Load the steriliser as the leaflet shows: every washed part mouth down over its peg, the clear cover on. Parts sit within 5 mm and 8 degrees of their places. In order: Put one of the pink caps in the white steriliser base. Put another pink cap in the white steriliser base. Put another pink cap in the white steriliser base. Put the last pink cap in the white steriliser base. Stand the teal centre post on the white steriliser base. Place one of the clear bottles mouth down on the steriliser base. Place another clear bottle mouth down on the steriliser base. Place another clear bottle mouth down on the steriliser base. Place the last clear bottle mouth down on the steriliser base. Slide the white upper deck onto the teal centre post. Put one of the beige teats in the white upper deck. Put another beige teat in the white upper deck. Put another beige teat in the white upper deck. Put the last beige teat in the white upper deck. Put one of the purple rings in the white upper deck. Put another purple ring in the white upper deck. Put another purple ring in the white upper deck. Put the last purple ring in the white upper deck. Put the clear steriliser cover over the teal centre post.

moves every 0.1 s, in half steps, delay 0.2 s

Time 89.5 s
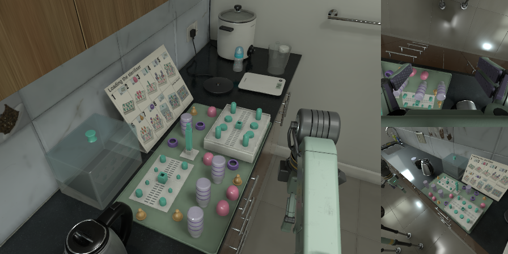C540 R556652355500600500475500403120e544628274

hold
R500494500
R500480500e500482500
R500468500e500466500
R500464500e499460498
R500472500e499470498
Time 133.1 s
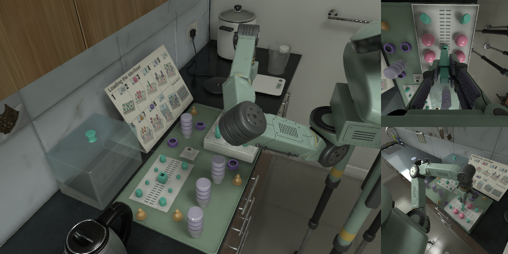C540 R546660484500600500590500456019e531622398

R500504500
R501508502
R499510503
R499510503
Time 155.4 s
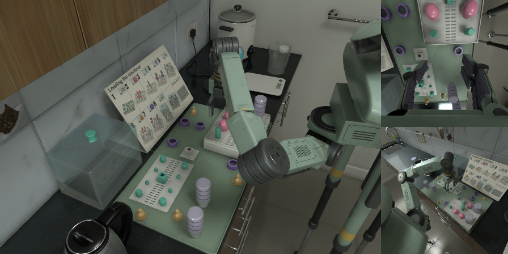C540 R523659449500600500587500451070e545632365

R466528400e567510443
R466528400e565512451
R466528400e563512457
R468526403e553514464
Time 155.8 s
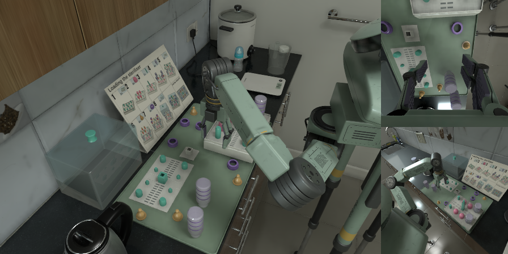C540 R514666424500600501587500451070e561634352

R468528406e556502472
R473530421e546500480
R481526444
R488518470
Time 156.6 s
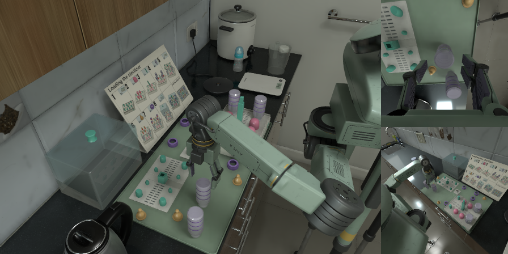C540 R506675400500600500587500451070e573638345

R500514500
R500528500
R500540500
R500544500
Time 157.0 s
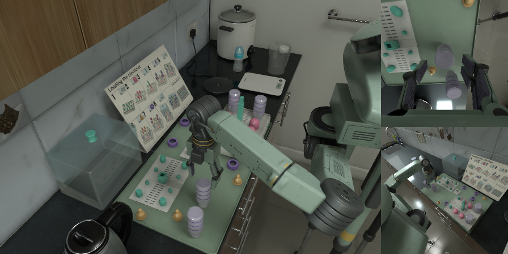C540 R506678400500600500587500451070e573639344

R500538500
R501526502501500502500
R500516500
hold
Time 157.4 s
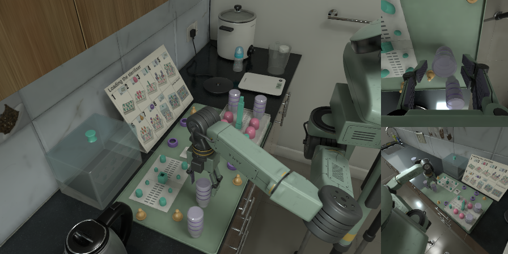C540 R506685401500600500587500451070e573643343

hold
hold
R501498502500500500470
hold
R500500500
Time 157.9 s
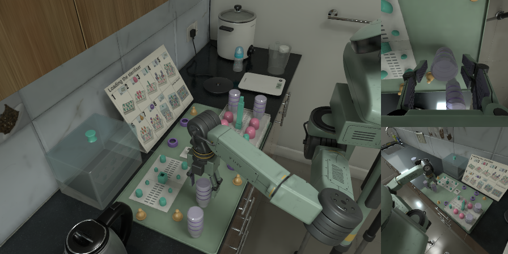C540 R506686401500600500587501451070e573643342

hold
hold
hold
hold
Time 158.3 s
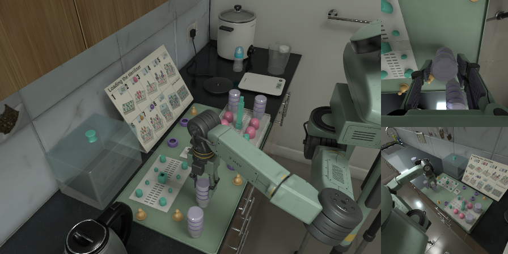C540 R506686401500600500587500451046e573643342

hold
R501488502
R502468508
R505452527
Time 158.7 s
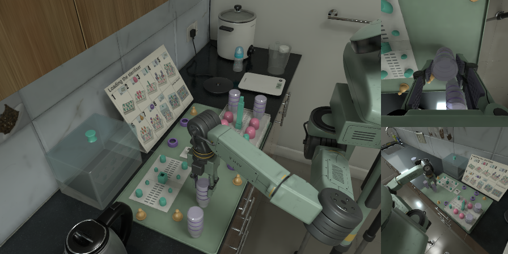C540 R506684401500600500587501451045e573643343

R513446554
R520448580
R523454594
R525460600e458450545
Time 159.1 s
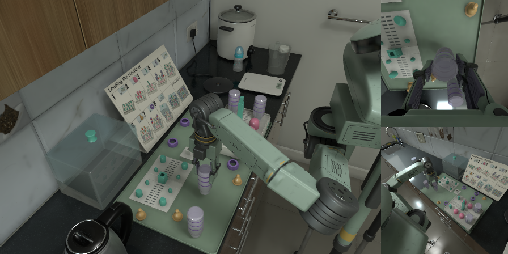C540 R509674411499600500587500451045e569635347

R523464601e459450550
R525466605e452458553
R524468603e436484555
R524468603e431490562
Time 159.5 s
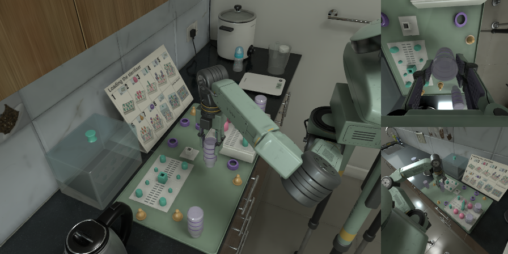C540 R514666434499600499587500451045e559625358

R524468603e428496568
R526470602e440486573
R525474600e442488579
R521486582e447502567
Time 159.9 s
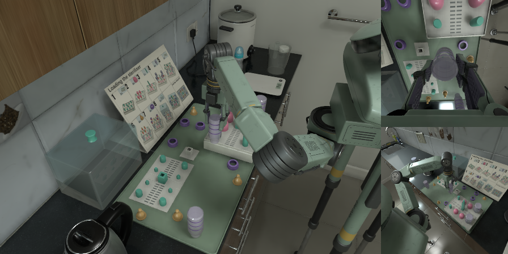C540 R520659456500600500587500451045e545622373

R514500560
R507508535
hold
hold
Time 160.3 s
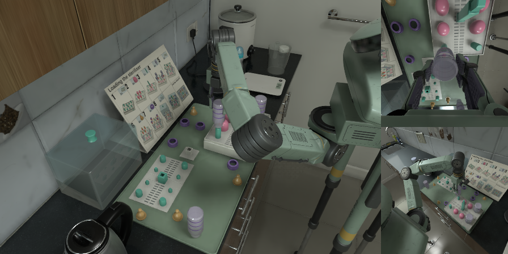C540 R523658470500600500587500451045e537622384

hold
hold
R500514500
R499530498499500498500
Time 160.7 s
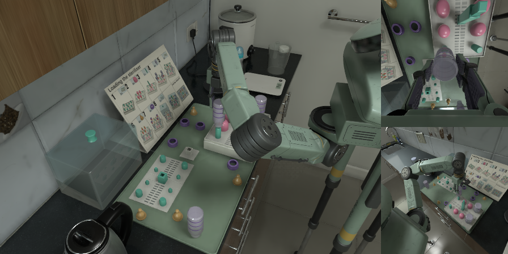C540 R523658470500600500587501451045e537622384

R499538498
R502538499
R502540499
R500538500
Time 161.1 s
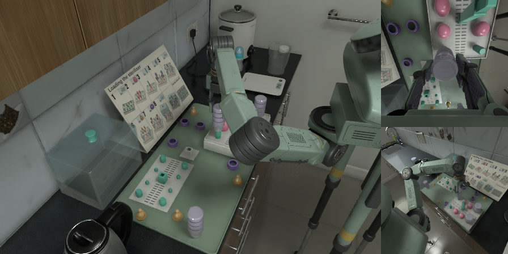C540 R523666470500600500587499451045e536625383

R500536500
R500528500
R500518500
hold
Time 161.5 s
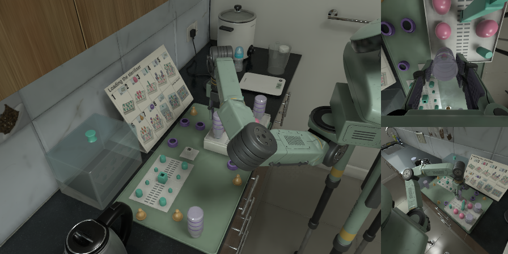C540 R523673470500600500587500451045e535628382

hold
R500502500500500500525
hold
hold
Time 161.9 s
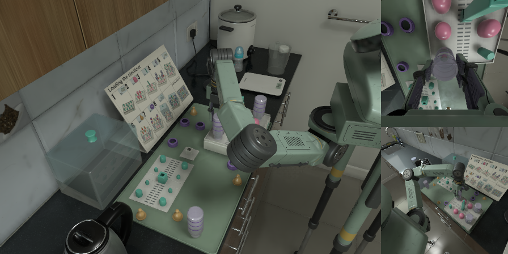C540 R523674470500600500587500451046e535628382

hold
hold
hold
R500488500
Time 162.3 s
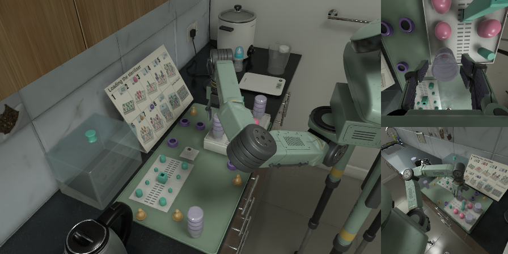C540 R523674470500600500587500451070e534628382

R500466500
R499442494
R494426480
R489428458
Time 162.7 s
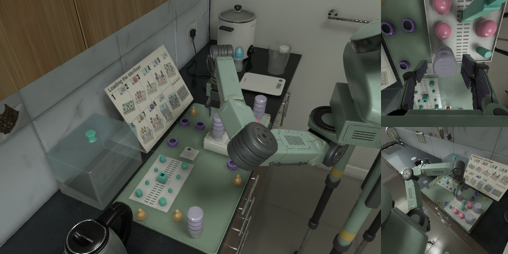C540 R523667469500600500587500451070e536626382

R483446430
R478472409
R474492396
R473510394e544532431
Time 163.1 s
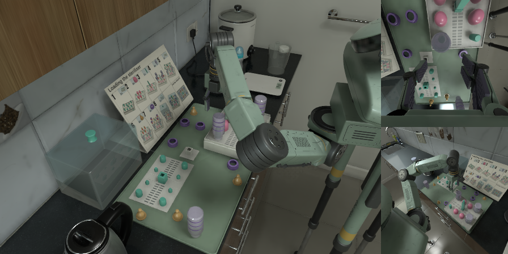C540 R520655456500600500587500451070e542626374

R474520393e564516429
R474524393e564516434
R475524395e564514443
R474526396e566510451
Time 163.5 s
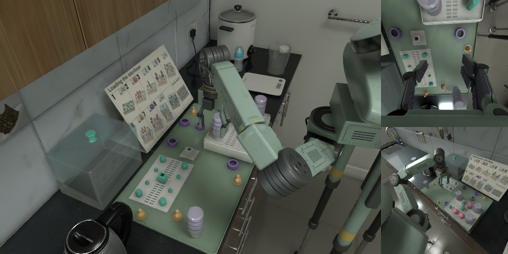C540 R513659430500600501587500451070e553631358

R473526394e570502458
R476522397e565500465
R475522395e551514468
R474524396e548512474
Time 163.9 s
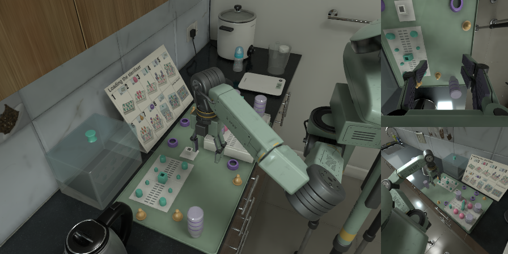C540 R508665407500600500587500451070e568633349

R473526394e549502481
R474526398e538510482
R475526400e525522482
R478526417e516522487
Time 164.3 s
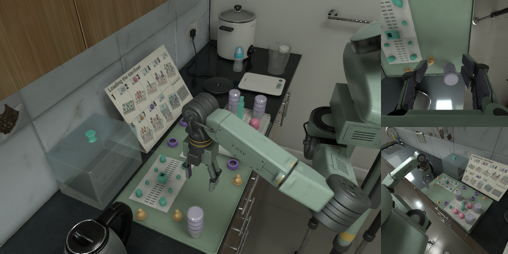C540 R503669387501600501587500451070e577636344

R486524444e514508492
R492516468e512496498
R496506488e507494501
R499502498
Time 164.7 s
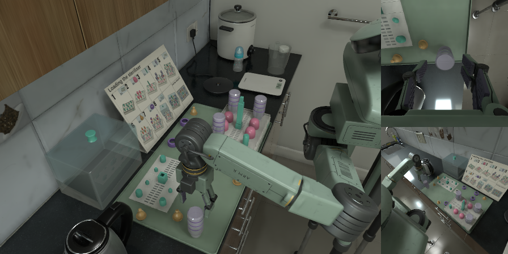C540 R499674374500600500587500451070e580638342

hold
hold
R500512500
R500528500
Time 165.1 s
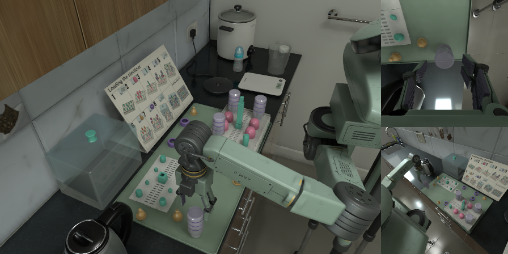C540 R499675374500600500587500451070e580638342

R500540500
R500546500
R500540500
R499528503
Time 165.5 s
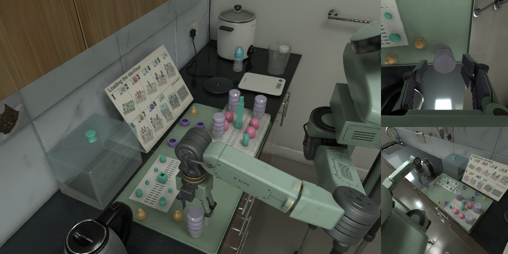C540 R499683373500600500587500451070e581642341

R498514501
R500504500
hold
hold
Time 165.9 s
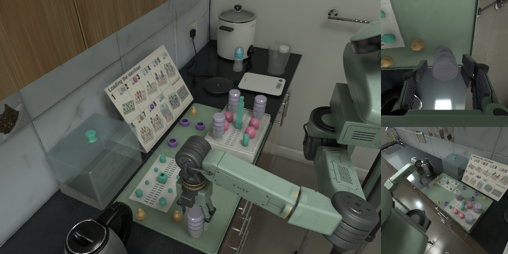C540 R499686374500600500587500451070e581644340

R500500500500500500470
hold
hold
hold
hold
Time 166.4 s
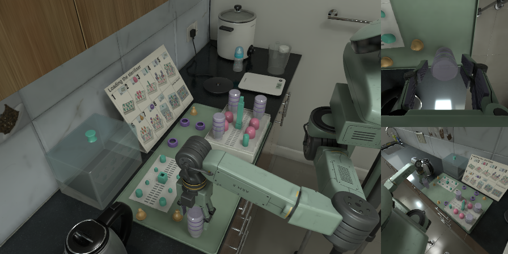C540 R499686374500600500587500451057e581644340

hold
hold
hold
R501498502
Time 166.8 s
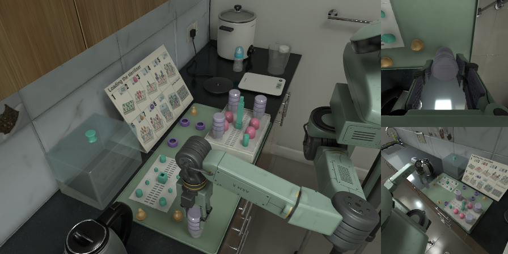C540 R499686374500600500587500451045e581644340

R503482505
R508464514
R523456538
R537458564
